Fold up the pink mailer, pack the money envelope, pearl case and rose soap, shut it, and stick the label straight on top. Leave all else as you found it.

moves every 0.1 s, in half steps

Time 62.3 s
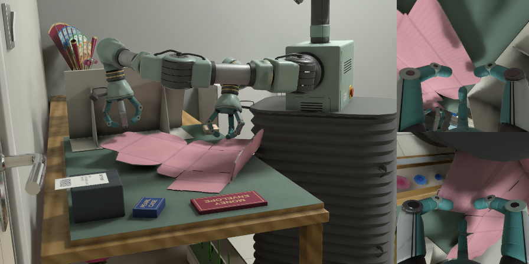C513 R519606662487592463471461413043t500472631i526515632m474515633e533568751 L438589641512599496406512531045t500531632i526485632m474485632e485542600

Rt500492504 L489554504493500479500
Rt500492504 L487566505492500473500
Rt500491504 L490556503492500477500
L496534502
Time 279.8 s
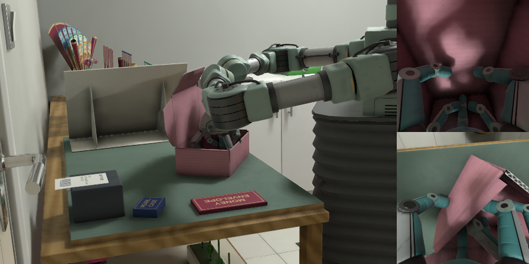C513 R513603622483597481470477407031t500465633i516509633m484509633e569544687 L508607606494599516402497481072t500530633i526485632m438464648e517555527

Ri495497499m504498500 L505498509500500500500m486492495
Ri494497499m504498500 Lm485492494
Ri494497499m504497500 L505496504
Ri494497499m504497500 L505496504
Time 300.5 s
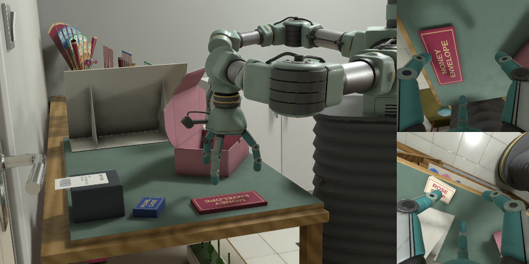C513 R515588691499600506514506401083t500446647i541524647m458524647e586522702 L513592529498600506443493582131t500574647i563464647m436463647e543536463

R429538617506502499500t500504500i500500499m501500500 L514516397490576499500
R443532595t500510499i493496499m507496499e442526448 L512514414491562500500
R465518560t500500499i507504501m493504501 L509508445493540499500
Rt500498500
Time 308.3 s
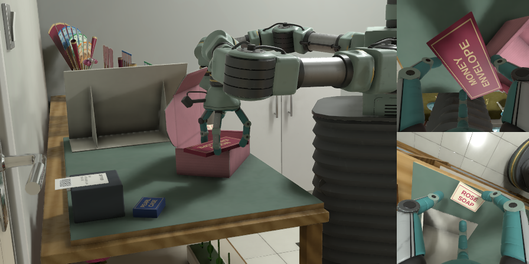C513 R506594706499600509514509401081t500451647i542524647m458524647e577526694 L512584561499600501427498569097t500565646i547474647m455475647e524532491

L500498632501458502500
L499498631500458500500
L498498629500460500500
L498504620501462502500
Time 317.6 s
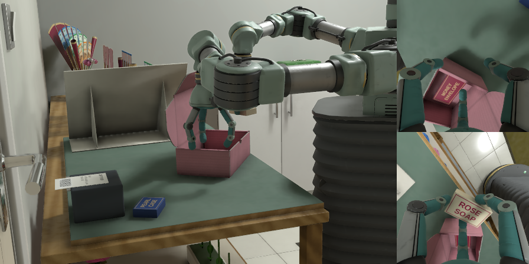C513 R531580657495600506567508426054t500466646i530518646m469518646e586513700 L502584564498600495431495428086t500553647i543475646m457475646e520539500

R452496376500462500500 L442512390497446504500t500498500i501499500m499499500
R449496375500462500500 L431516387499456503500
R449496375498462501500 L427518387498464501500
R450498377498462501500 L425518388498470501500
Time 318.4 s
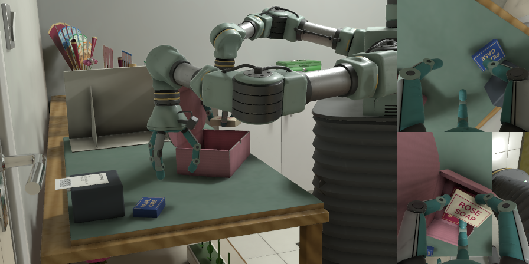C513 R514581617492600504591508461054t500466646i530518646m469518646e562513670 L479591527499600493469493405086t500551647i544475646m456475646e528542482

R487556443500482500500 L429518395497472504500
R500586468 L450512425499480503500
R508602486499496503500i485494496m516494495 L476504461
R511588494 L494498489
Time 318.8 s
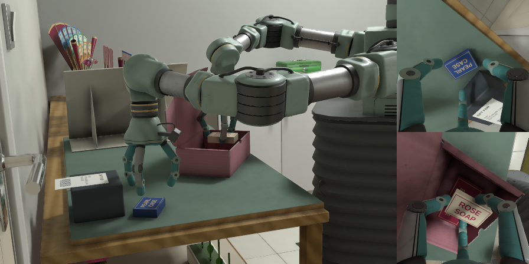C513 R512593610493600503594508468053t500466646i530518646m469518646e558521664 L469594513499600492482492402086t500551647i544475646m456475646e529542481

R509556500
R507528501 L503496501498500501500
R506516499
R504510500
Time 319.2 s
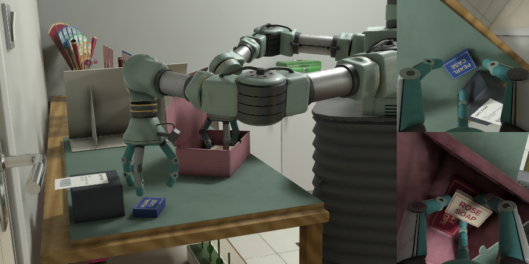C513 R513602609492600503594509468054t500467646i530518646m470518646e557526664 L468594513499600492482491402086t500551647i544475646m456475646e529542480

hold
hold
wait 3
L504496503
R503496505 L503494505
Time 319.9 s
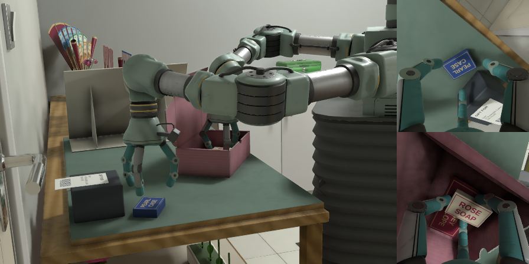C513 R513603609492600503594509468054t500467646i530518646m470518646e557527664 L468594513499600491482491402086t500551647i544475646m456475646e529542481

hold
hold
hold
hold
Rt500507498i488496497m511494497 L504522500
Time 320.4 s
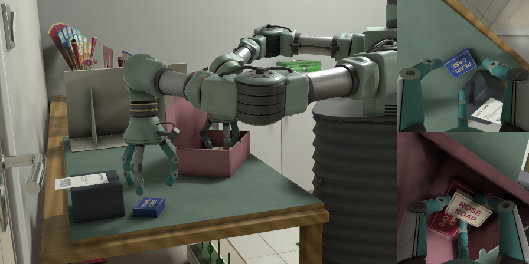C513 R513602610492600503594509468054t500467646i530518646m470518646e557527664 L468593513499600491482491402086t500551647i544475646m456475646e529542481

Rt500502499i496499499m504498499 L504546500
Rt500499500i501500500m499500500 L504566500
Rt500498500i502501500m499501500 L503568501
Rt500497500i503501500m498502500 L503548501
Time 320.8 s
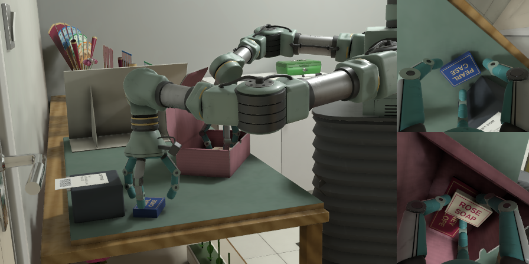C513 R513602610492600503594509468057t500465646i532519647m468519647e557527664 L469602513499600491482491402086t500551647i544475646m456475646e529547481

R503492501t500496500i503502500m497502500
R499468503t500493500i505503500m494503500
R497442504m495502500
R493418504t500496501m497501500
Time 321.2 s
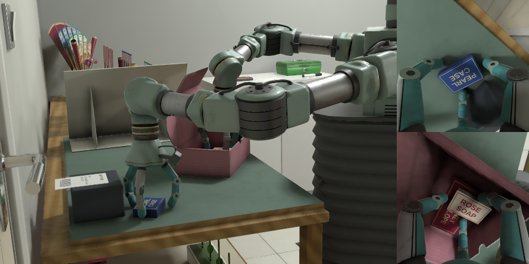C513 R513599610491600503594509468069t500458646i537521647m463522647e557524664 L469606513499600491482491402086t500551647i544475646m456475646e530549481

R493410504
R493408504t500499500
R493414504
R497438504
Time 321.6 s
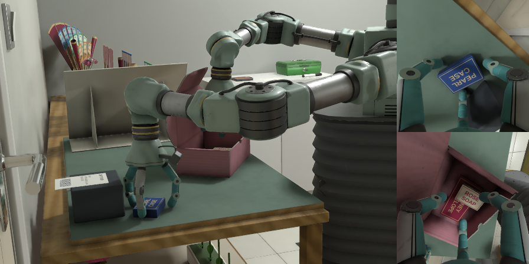C513 R511584610491600503594509468071t500457646i538522647m462522647e559515664 L469606513499600491482491402086t500551647i544475646m456475646e530549481

R499464503
hold
hold
hold
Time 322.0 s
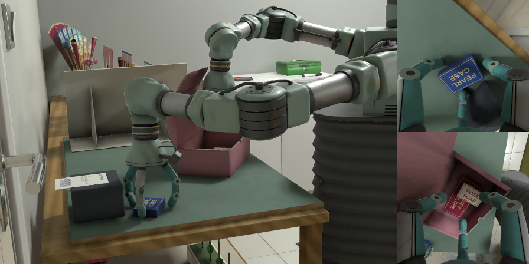C513 R511580610492600503594509468071t500456646i538522647m462522647e560512663 L469606513499600491482491402086t500551647i544475646m456475646e530549481

Lt500496500i496502500m504502500
Lt500495500i495503500
Lt500495500m504503500
Lt500495500i496503500m504503500
Lt500495500i496503500m504503500
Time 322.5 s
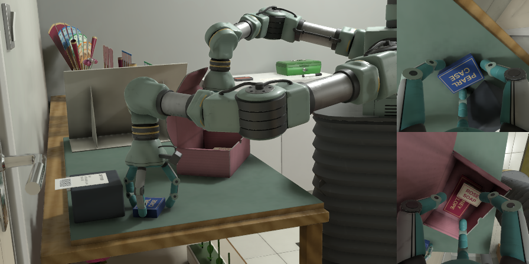C513 R511580610492600503594509468071t500456646i538522647m462522647e560512663 L469606513499600491482491402075t500545647i539477646m460477646e530549481

Lt500495500i496502500m504502500
Lt500495500i496502500m504502500
Lt500495500i496502500m504502500
Lt500495500i496502500m504502500
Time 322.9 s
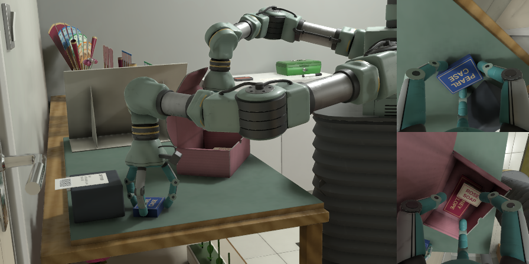C513 R511580610492600503594509468071t500456646i538522647m462522647e560512663 L469606513499600491482491402064t500539647i535480646m465480647e530549481

Lt500499500i496502500m504502500
Lt500497499m504502499
Lt500492498i491505498m509505498
R503498501 Lt500488497i486508496m514508496
Li486508496m514508496
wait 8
L504494503
L504478503
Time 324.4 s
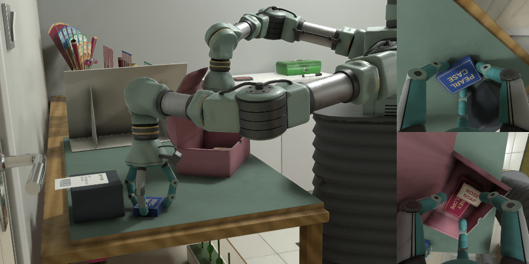C513 R511580610492600503594509468071t500456646i538522647m462522647e560513663 L469606513499600491482491402059t500536646i533481646m467481646e530549481

L503458501
L503442501
L503440501m514506496
L503454501
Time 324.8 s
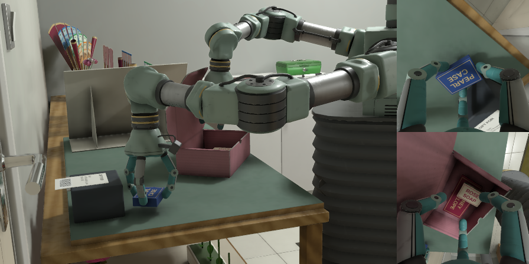C513 R511580610492600503594509468071t500456646i538522647m462522647e560513663 L469599513499600491482491402058t500536646i533481646m467481646e529545480

hold
hold
hold
hold
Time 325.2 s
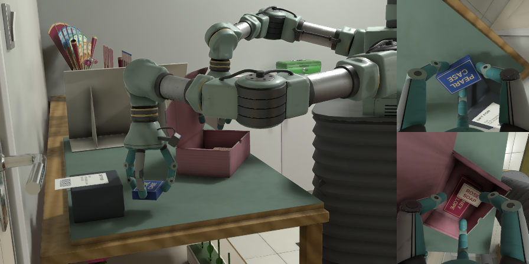C513 R511580610492600503594509468071t500456646i538522647m462522647e560513663 L469596513499600491482491402058t500536646i533481646m467481646e529543480

R529472520482510505500t500508500i493496500m507496500 L523486529500518500500
R555450543466518512500t500502500i497498500m503498500 L540476556500536500500
R569436567453524514500t500506499i492495498m508495498 L557466578502552499500i485507496
R565440581451524515500t500505500i496497500m505497500 L563462586502558499500
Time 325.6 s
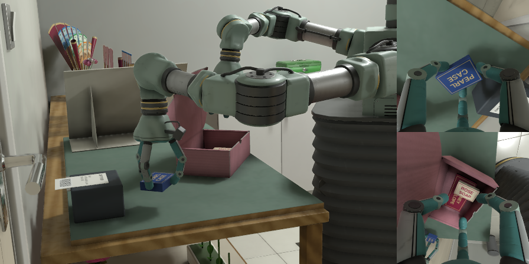C513 R518573617485598487590508458058t500462646i531518646m468518646e567513678 L474593522497600492463492407058t500536646i533481646m467481646e529542480

R545458594458520512500t500504500i496498500 L563464586502558499500
R523474604464518509500t500504501i498499501m502499501 L561468583502558499500
R506488615467516507500t500503500i495498499m504498499 L561470581502558499500
R496496621472514507500t500502500i499499500m501500500 L561468583502558499500
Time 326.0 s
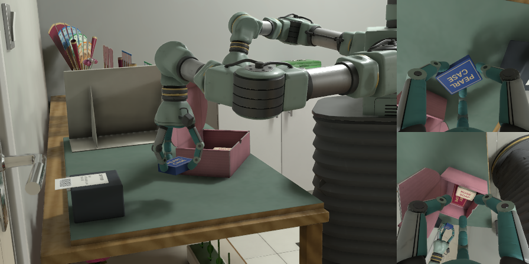C513 R521569633477592468585503448049t500467646i527516646m472516646e583521699 L484588535495600494435492425058t500536646i533481646m467481646e528540482

R485498609476512506500 L562466584502558499500
R469500588481508503500 L562466584502558499500
R443498559488506502500 L560468584501558497500
R425498534 L555472584501558497500
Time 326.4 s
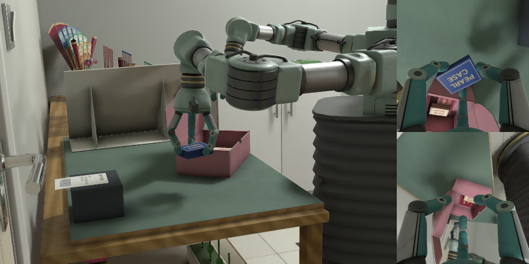C513 R515569647474588460582499443049t500467646i528516646m472517647e591527707 L494583549494600496414493450058t500536646i533481646m467481646e526536487

R437498514 L548478588502558499500
L540482592502558499500
L533488598503558501500
L529490603501558502500e472498582
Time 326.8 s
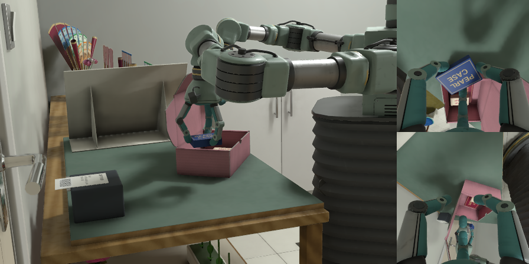C513 R509569648474588460582499443049t500467646i528516646m472517647e587527703 L500580565494600499402493481058t500536646i533481646m467481646e521534496

L524494606501558502500e474498590
Re496498497 L521498605499558503500e479500589
R502498499 L519504601499556503500
L520510594501554502500
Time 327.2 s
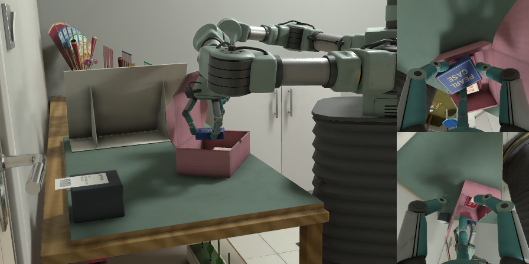C513 R509569648473588460582499443049t500467646i528516646m472517647e587527703 L504581582492600501401492514058t500536646i533481646m467481646e517533511

L521534575501544502500
L520558553501532502500
L517586527501518502500
L516602509
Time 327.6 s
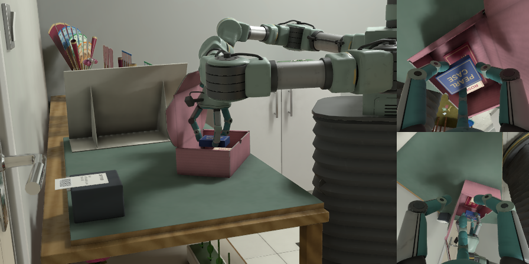C513 R509569649473588460582499443049t500467646i528516646m472517647e587526703 L506591591492600502405491531058t500536646i533481646m467481646e516538520

L512588498
L509558495
L505528497
L504516498i485506495m514506496
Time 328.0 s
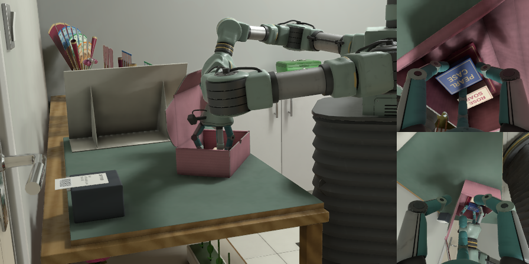C513 R509569648473588460582499443049t500467646i528516646m472517647e587526703 L508601591492600503406491532058t500536646i533481646m467481646e517546519

L504510498
hold
hold
hold
L502496499
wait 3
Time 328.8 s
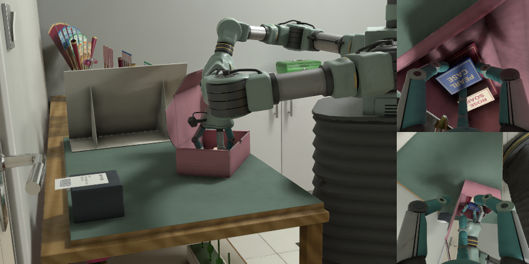C513 R509569648473588460582499443049t500467646i528516646m472517647e587526703 L508602591492600503406491532058t500536646i533481646m467481646e517547519

R501498497 L501496497
R502498495
hold
Lm515505497
R502496499
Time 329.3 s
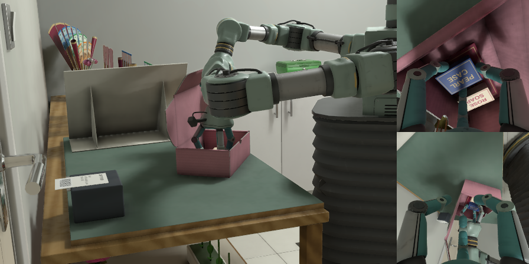C513 R509569648473588460582499443049t500467646i528516646m472517647e587526703 L508602590492600503406491532058t500535646i533480646m467481646e517547519

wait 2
Lt500496499i492504498m508503498
Lt500501500i499500500m500501500
Lt500502500i501499500m499499500
Lt500503500i502499500m498499500
Lt500503500i503498500m497498500
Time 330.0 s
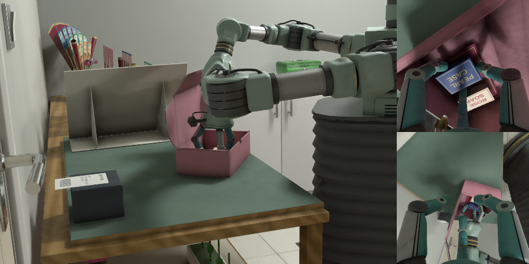C513 R509569648473588460582499443049t500467646i528516646m472517647e587526703 L508602590492600503406491532063t500538646i535479646m465480647e517547519

Lt500509500i507496500m493496500
Li506497500m495497500
Li503499500
hold
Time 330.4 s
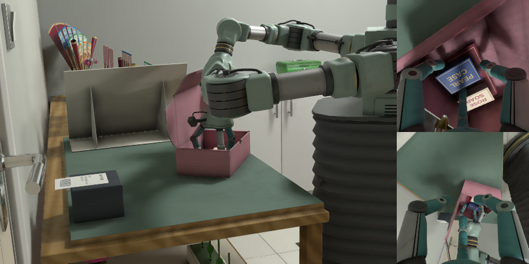C513 R509569648473588460582499443049t500467646i528516646m472517647e587526703 L508602590492600503406491532077t500546646i540477646m460476647e517547519

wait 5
L501484497
L497456499
L494430501
L492414502
